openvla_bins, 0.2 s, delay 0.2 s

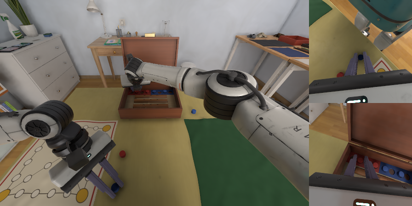R -106 -83 672, -14 15 98, 98 -14 16, 27. L -116 247 340, 35 83 43, -57 55 -61, 20. Base. Head 0 42. Camera 432, 0 -74 -67

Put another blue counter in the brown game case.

137 117 108 127 127 127 72 128 128 128 128 128 128 0 128 128 128 128 128
